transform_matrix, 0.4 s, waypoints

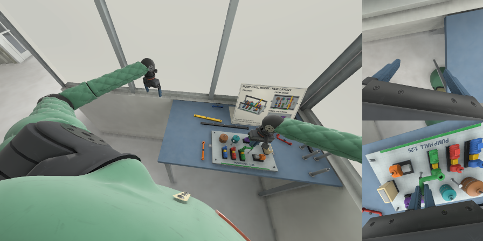R 639 -160 92, 0 0 -100, -38 92 0, 9. L 658 589 169, 0 0 -100, 0 -100 0, 110. Base. Camera 128 42 754, 54 31 -78, 50 -86 0
right matrix: -0.924 -0.382 0.001 0.639 -0.382 0.924 -0.004 -0.160 0.001 -0.004 -1.000 0.092; gripper: 0.009
left matrix: 1.000 -0.001 -0.003 0.658 -0.001 -1.000 -0.002 0.589 -0.003 0.002 -1.000 0.169; gripper: 0.110
base: 0.000 0.000 0.000

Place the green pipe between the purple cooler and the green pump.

right matrix: -0.925 -0.381 0.003 0.640 -0.381 0.925 -0.008 -0.160 0.000 -0.009 -1.000 0.082; gripper: 0.000
left matrix: 1.000 -0.001 -0.002 0.658 -0.001 -1.000 -0.001 0.589 -0.002 0.001 -1.000 0.170
